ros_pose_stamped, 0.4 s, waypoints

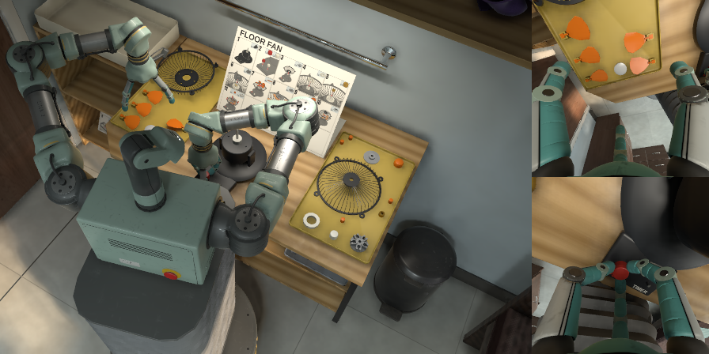R 347 -2 822, 0 0 -100, -28 -96 1, 21, tips 0 -18 146, 16 9 146, -16 9 146. L 499 229 961, 0 0 -100, -3 -100 0, 142, tips 0 82 147, 71 -41 147, -71 -41 147. Base. Camera -475 -333 2167, 54 9 -84, 24 -97 5
right_pose: {position: {x: 0.3474, y: -0.0023, z: 0.8223}, orientation: {x: 0.990, y: -0.142, z: -0.002, w: 0.002}}
right_gripper: {position: 0.0209}
right_thumb: {thumb_x: 0.0000, thumb_y: -0.0177, thumb_z: 0.1462}
right_index: {index_x: 0.0162, index_y: 0.0095, index_z: 0.1464}
right_middle: {middle_x: -0.0163, middle_y: 0.0095, middle_z: 0.1464}
left_pose: {position: {x: 0.4994, y: 0.2285, z: 0.9610}, orientation: {x: 1.000, y: -0.013, z: -0.001, w: 0.001}}
left_gripper: {position: 0.1421}
left_thumb: {thumb_x: 0.0000, thumb_y: 0.0820, thumb_z: 0.1466}
left_index: {index_x: 0.0711, index_y: -0.0411, index_z: 0.1465}
left_middle: {middle_x: -0.0711, middle_y: -0.0410, middle_z: 0.1465}
base: {forward: 0.0000, left: 0.0000, turn_left: 0.000}

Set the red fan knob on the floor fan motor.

right_pose: {position: {x: 0.3472, y: -0.0021, z: 0.8220}, orientation: {x: 0.990, y: -0.142, z: -0.002, w: 0.002}}
right_gripper: {position: 0.0276}
right_thumb: {thumb_x: 0.0000, thumb_y: -0.0214, thumb_z: 0.1464}
right_index: {index_x: 0.0191, index_y: 0.0114, index_z: 0.1464}
right_middle: {middle_x: -0.0189, middle_y: 0.0108, middle_z: 0.1465}
left_pose: {position: {x: 0.4993, y: 0.2286, z: 0.9611}, orientation: {x: 1.000, y: -0.013, z: -0.001, w: 0.002}}
base: {forward: 0.0000, left: 0.0001, turn_left: 0.000}
